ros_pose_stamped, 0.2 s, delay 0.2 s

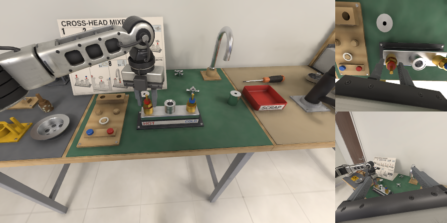R 335 -317 389, 79 62 -7, 62 -78 11, 110. L 489 59 89, 0 0 -100, -15 -99 0, 38. Base. Head -1 44. Camera 122 -1 398, 72 -1 -69, -2 -100 0
right_pose: {position: {x: 0.3348, y: -0.3170, z: 0.3891}, orientation: {x: -0.677, y: -0.278, z: -0.656, w: 0.186}}
right_gripper: {position: 0.1100}
left_pose: {position: {x: 0.4890, y: 0.0594, z: 0.0893}, orientation: {x: 0.997, y: -0.075, z: 0.000, w: 0.001}}
left_gripper: {position: 0.0381}
base: {forward: 0.0000, left: 0.0000, turn_left: 0.000}
head: {pan: -0.018, tilt: 0.767}

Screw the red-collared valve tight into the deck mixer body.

left_pose: {position: {x: 0.4889, y: 0.0594, z: 0.0893}, orientation: {x: 0.932, y: 0.363, z: 0.001, w: 0.001}}
